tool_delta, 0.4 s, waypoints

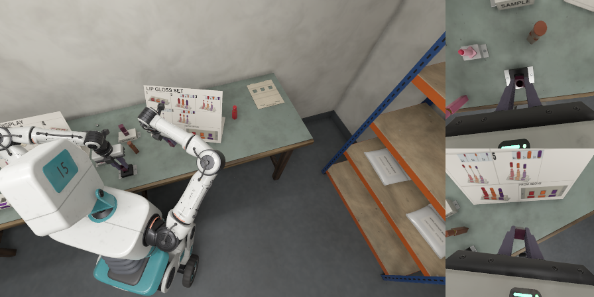R -288 871 552, 7 98 19, 94 0 -35, 25. L -559 968 465, 0 100 0, 96 0 27, 25. Base. Camera 1836, -4 86 50, 100 4 0

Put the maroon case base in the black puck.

R500500500500500500475 L500500505500500500475 B500500500
